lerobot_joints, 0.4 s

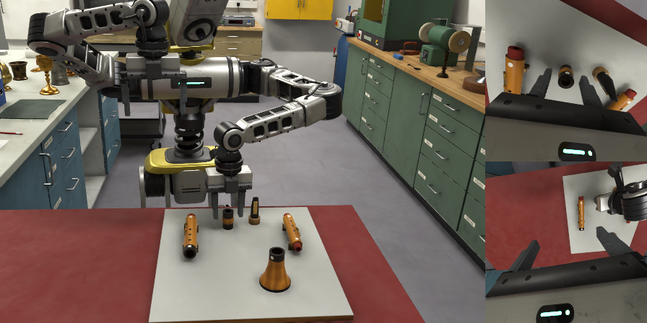R joints 126 28 -97 86 121 -102 60, 428 -109 341, 0 0 -100, 0 100 0, 110. L joints 90 25 -101 101 -92 79 -102, 416 62 57, 0 0 -100, -3 100 0, 54. Torso joints 469. Camera 1434 -117 643, -90 19 -39, 19 98 3
{"right_j1.pos": 126.0, "right_j2.pos": 27.6, "right_j3.pos": -97.2, "right_j4.pos": 86.2, "right_j5.pos": 121.3, "right_j6.pos": -101.6, "right_j7.pos": 59.8, "right_grip.pos": 100, "left_j1.pos": 90.0, "left_j2.pos": 25.2, "left_j3.pos": -100.9, "left_j4.pos": 101.0, "left_j5.pos": -92.2, "left_j6.pos": 79.4, "left_j7.pos": -102.1, "left_grip.pos": 49, "t1.pos": 469.1}

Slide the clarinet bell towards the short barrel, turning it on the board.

{"right_j1.pos": 126.0, "right_j2.pos": 27.6, "right_j3.pos": -97.2, "right_j4.pos": 86.2, "right_j5.pos": 121.3, "right_j6.pos": -101.6, "right_j7.pos": 59.8, "right_grip.pos": 100, "left_j1.pos": 90.4, "left_j2.pos": 25.2, "left_j3.pos": -100.5, "left_j4.pos": 100.9, "left_j5.pos": -91.7, "left_j6.pos": 79.9, "left_j7.pos": -102.1, "left_grip.pos": 49, "t1.pos": 469.1}
